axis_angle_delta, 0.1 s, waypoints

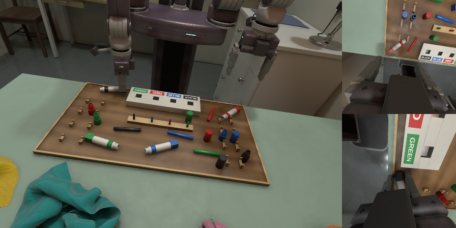R 330 -160 36, 0 0 -100, 95 31 -1, 34. L 364 260 189, 0 0 -100, 0 -100 0, 94. Base. Camera 941 51 465, -75 -1 -66, -12 99 12

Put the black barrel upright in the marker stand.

right position: 0.1 0.0 -0.2; rotation: -0.24 -0.97 -0.06 0.2
left position: 0.0 0.0 0.1; rotation: 0.15 -0.99 0.07 0.1
base: 0.1 -0.1 0.0
